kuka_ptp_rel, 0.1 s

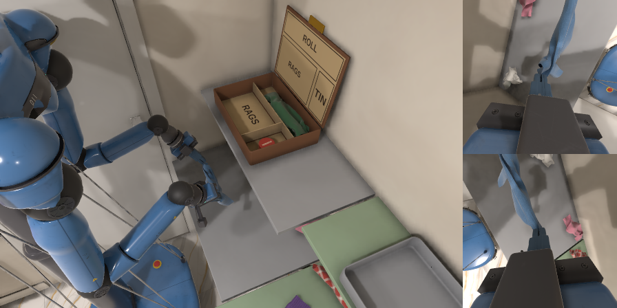R joints -22 -15 126 4 -74 -62, 431 -56 255, 53 29 -80, 85 -18 50, 2. L joints -6 -18 128 12 -76 -78, 432 130 255, 53 -27 -81, -85 -16 -51, 2. Torso joints 811. Base. Camera 303 -669 1196, 20 63 -75, 93 -36 -5

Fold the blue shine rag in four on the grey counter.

R: PTP_REL {A1 -0.26, A2 0.09, A3 -0.06, A4 -0.44, A5 -0.13, A6 0.42}
R: GRIP(0.1)
L: PTP_REL {A1 -0.04, A2 0.12, A3 -0.08, A4 -0.06, A5 -0.14, A6 0.05}
L: GRIP(0.4)
